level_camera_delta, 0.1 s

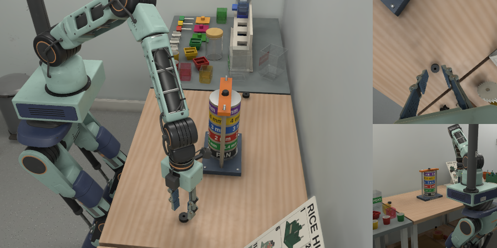R -28 878 692, 0 100 0, 80 0 -60, 44. Base. Camera 934, -1 64 77, 100 2 0

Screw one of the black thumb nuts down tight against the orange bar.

R501517500 B500500500
